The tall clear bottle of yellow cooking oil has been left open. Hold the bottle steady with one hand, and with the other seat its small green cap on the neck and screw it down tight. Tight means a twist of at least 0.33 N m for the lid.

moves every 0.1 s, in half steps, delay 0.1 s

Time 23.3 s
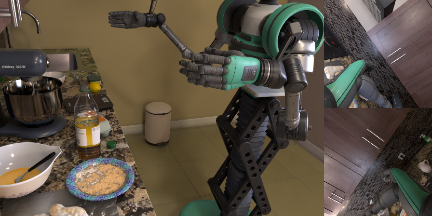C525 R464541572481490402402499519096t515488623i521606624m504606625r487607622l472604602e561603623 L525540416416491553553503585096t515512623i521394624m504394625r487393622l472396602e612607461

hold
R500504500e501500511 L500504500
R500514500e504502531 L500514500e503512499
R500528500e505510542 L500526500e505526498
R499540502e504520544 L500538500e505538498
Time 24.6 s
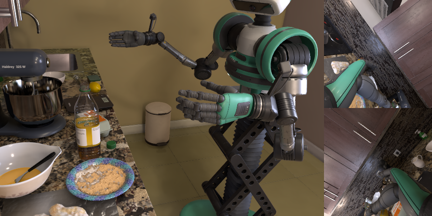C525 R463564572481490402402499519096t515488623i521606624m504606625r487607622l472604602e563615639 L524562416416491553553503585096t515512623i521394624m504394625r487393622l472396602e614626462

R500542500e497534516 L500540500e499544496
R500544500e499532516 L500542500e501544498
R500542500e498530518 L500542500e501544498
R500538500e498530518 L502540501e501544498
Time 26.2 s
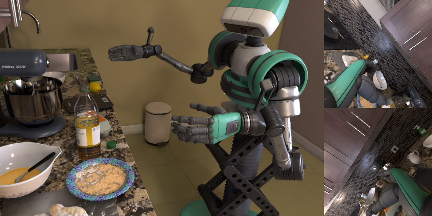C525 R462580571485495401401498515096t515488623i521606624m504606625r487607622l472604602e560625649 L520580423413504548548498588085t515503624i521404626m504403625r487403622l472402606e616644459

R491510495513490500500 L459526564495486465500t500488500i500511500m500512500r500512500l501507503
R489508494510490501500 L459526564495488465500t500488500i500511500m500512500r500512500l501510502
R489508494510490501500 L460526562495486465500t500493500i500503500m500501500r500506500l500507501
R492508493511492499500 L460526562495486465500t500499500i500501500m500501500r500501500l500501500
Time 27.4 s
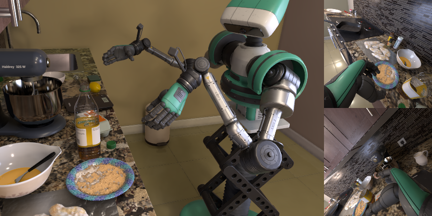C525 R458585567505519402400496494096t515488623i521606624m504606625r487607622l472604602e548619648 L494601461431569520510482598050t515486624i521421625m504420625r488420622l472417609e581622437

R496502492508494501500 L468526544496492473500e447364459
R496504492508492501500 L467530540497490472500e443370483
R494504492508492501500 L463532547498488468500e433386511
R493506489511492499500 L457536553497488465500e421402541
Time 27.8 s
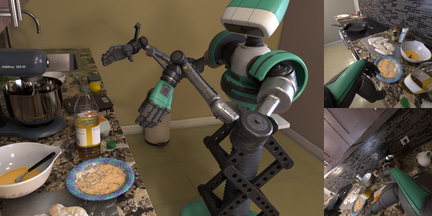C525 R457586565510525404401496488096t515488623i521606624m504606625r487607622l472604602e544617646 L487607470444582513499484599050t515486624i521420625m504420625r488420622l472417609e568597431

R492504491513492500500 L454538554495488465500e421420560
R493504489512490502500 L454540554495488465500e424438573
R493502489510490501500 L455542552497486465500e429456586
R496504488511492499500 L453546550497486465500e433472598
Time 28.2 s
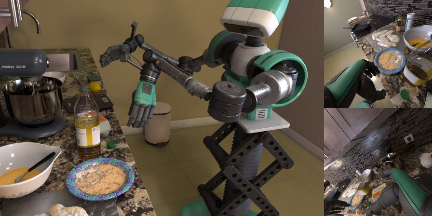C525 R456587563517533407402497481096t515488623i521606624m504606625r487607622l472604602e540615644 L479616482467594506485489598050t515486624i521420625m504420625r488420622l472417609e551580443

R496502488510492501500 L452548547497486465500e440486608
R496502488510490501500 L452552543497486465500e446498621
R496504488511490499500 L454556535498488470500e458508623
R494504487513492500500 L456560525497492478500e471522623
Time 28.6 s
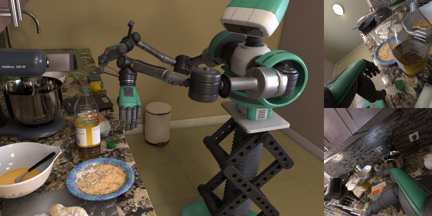C525 R455588561523540411403498474096t515488623i521606624m504606625r487607622l472604602e535613641 L469627491492600501473497596050t515486624i521420625m504420625r488420622l472417609e538576466

R496500488510492501500 L464556513498496489500e486528597
R498500489510492501500 L478548503499498496500
R499502491 L489532496
R499500496504498501500
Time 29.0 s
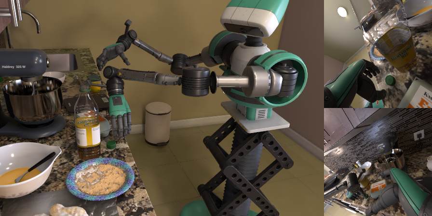C525 R454589559528546416405500469096t515488623i521606624m504606625r487607622l472604602e531610638 L463637494501600500470500595050t515486624i521420625m504420625r488420622l472417609e534581487

hold
R502498501500500500500
hold
hold
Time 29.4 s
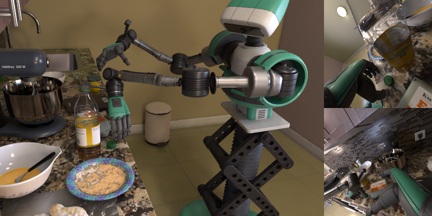C525 R454589558528547416405500468096t515488623i521606624m504606625r487607622l472604602e530610638 L463638493500600500470500595050t515486624i521420625m504420625r488420622l472417609e534582488

L491502495
L480504491
L480514491
R499500502 L486528493
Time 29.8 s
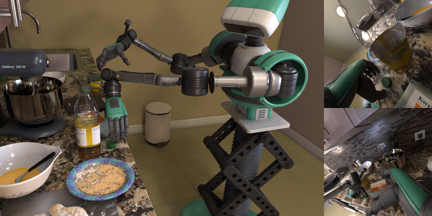C525 R454589558528547416405500468096t515488623i521606624m504606625r487607622l472604602e531610638 L460639492500600501470500595050t515486624i521420625m504420625r488420622l472417609e534582492

L494534494
L501524498
hold
hold
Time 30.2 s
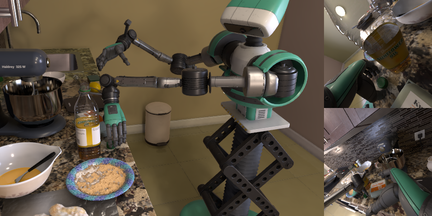C525 R454589558528547416405500468096t515488623i521606624m504606625r487607622l472604602e531610638 L459645491500600500470500595050t515486624i521420625m504420625r488420622l472417609e535587503

hold
hold
L497506501500510500500e493496445
L498510499500522500500e489494409
L501514496500524500500
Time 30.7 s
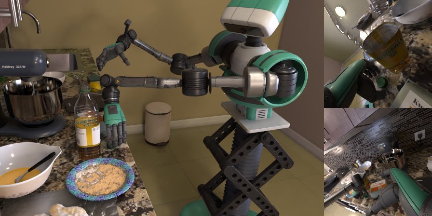C525 R454589559528547416405500468096t515488623i521606624m504606625r487607622l472604602e530610638 L459645492500600500473500596050t515486624i521420625m504420625r488420622l472417609e535586499

L500512500500518500500
L499512502500512500500
hold
hold
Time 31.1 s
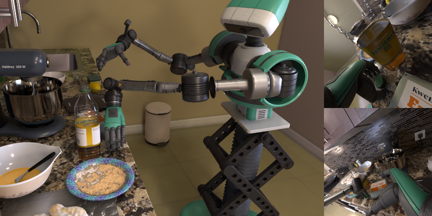C525 R454589558528547416405500468096t515488623i521606624m504606625r487607622l472604602e530610638 L459648491500600500487500599050t515486624i521420625m504420625r488420622l472417609e534586488

hold
Lt500495500i500505500m500505500r500505500l500504500
hold
Li500505500m500505500r500505500l500504500
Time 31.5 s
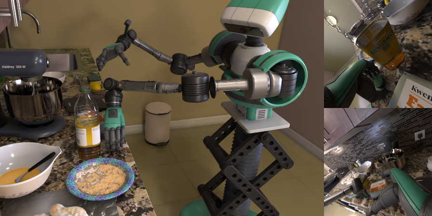C525 R454589558528547416405500468096t515488623i521606624m504606625r487607622l472604602e530610638 L459648491500600500487500599049t515485624i521421625m504421625r488420622l472418609e534586488

Lt500496500i500505500m500505500r500505500l500504500
Li500505500m500505500r500505500l500504500
Lt500497500i500505500m500505500r500505500l500504500
Lt500497500i500505500m500505500r500505500l500504500
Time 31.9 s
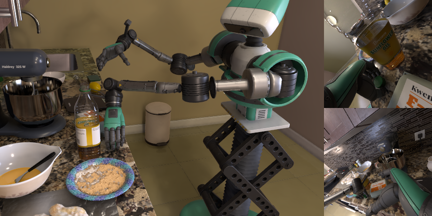C525 R454589558528547416405500468096t515488623i521606624m504606625r487607622l472604602e530610638 L459648491500600500487500599036t515480624i521428625m504428625r488427622l472424609e534586488

Lt500496500i500505500m500505500r500505500l500504500
Lt500501500i500505500m500501500r500505500l500505500
Lt500497500i500501500m500501500r500505500l500506500
Lt501486497i500505498m500503498l500506500
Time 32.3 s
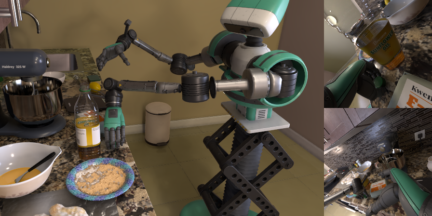C525 R454589558528547416405500468096t515488623i521606624m504606625r487607622l472604602e530610638 L459648491500600500487500599031t515479624i521433626m504432626r488433622l472429609e534586488

Lt502476494i500509497m500506498
Lt501479494
Lt501480495i499512497m500508498r500501500l500502500
hold
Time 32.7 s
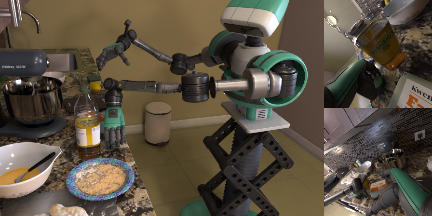C525 R454589558528547416405500468096t515488623i521606624m504606625r487607622l472604602e530610638 L459648491500600500487500599029t516476624i522432625m504431625r488437622l472434609e534586488

Li499513497r500501500
Lt501480494
R498502495 L503492503t501479494
R491508484 L508476507t502478494i499513496m501508497
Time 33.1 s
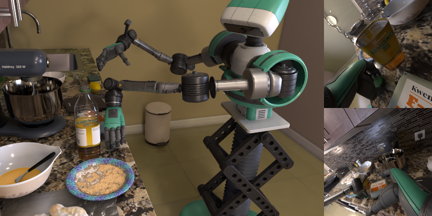C525 R454589558528547416405500468096t515488623i521606624m504606625r487607622l472604602e530610638 L459648491500600500487500599028t515476624i521433626m503432625r488438622l472436609e534586488

R483514469 L513456511500502500500i499514496m501509497
R478520454 L517434512500506500500
R471526442 L518418515500508500500
R466530431 L518404515501510498500
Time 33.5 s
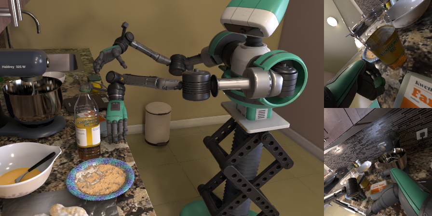C525 R450593551528547416405500468096t515488623i521606624m504606625r487607622l472604602e526611631 L461637494499600500490500599028t515476624i521433626m504432625r488438622l472436609e534580480

R464532424 L515398511501512498500e506442477
R463534422 L512396508501514498500e510426482
R466534421 L509396505500514500500e511420491
R468534419 L506394502500512500500e514426496
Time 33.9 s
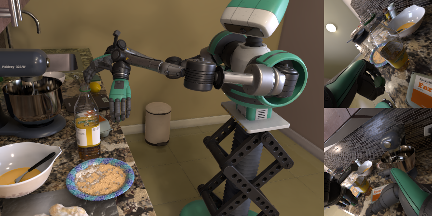C525 R442600535529547416405501468096t515488623i521606624m504606625r487607622l472604602e521611618 L464616496500600500499500600028t515476624i521433626m504432625r488438622l472436609e536565476

R471532416 L503394499501512498500e519426506
R474530415 L499394496501514498500e518434510
R478530414 L493396489500512500500
R483526414 L487398483
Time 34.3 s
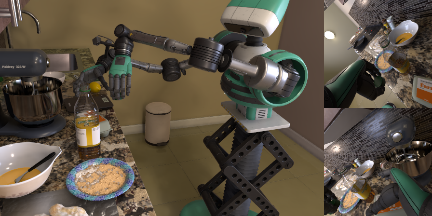C525 R437606520529547416405501468096t515488623i521606624m504606625r487607622l472604602e517609607 L465596496500600500507500600028t515476624i521433626m504432625r488438622l472436609e539554477

R489522416 L478408471500502500500
R498518425 L471424462
R503512442 L470452458
R506504458 L472480463
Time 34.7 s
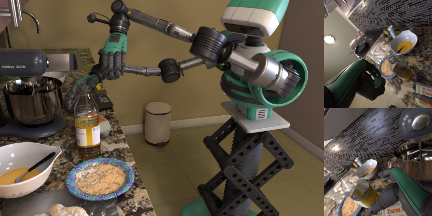C525 R435611502529547416405501468096t515488623i521606624m504606625r487607622l472604602e516606593 L461577490500600500510500599028t515476624i521433626m504432625r488438622l472436609e540549485

R505500474 L479498474
R504500489
hold
hold
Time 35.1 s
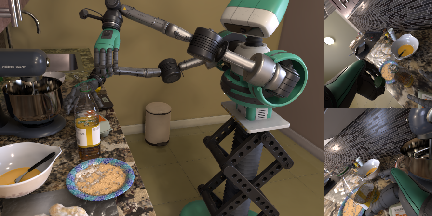C525 R435612496528547416405501468096t515488623i521606624m504606625r487607622l472604602e516605589 L456575485500600500510500599028t515476624i521433626m504432625r488438622l472436609e539551493

hold
hold
R503506486 L501500498t501476493
R506512470 L503500499i499515496
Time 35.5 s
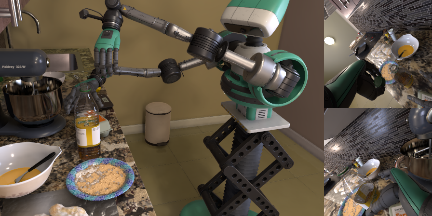C525 R435612496528547416405501469096t515488623i521606624m504606625r487607622l472604602e516605589 L456575485500600500510500599028t515476624i521433626m504432625r488438622l472436609e539551492

R509514455 L503500497t502475492i499515495
R513514449 L505500498
R515510450
R515506455 L504500499
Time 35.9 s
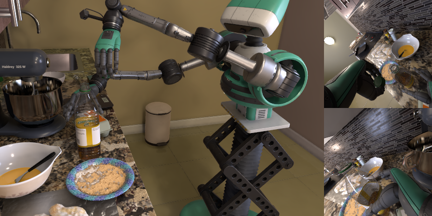C525 R438615486528547416405501468096t515488623i521606624m504606625r487607622l472604602e516604583 L457575484500600500510500599028t515476624i521433625m504432625r488438622l472436609e539550490

R512504464 L504500499
R509502473
R505500487
hold
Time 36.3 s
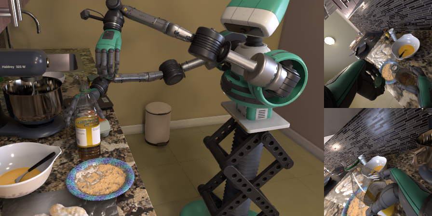C525 R440616479528547416405501468096t515488623i521606624m504606625r487607622l472604602e517603578 L457575484500600500510500599028t515475624i521433625m504432626r488438622l472436609e540550487

R500500500
Ri500498501m500497500r500497500l500498501
Ri500495501m500495500r500495500l500497502
Rm500495500r500495500
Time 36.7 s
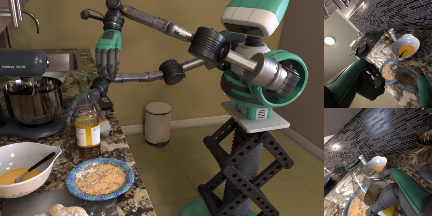C525 R440616479528547416405501468096t515487623i521605625m504605625r488605622l472603603e517603578 L457575484500600500510500599028t515475624i521433625m504432626r488438622l472436609e540550488

Ri500494500m500495500r500495500
Ri500495500m500495500r500495500l500497502
Ri500495500m500495500r500495500l500496502
Ri500495500m500495500r500495500
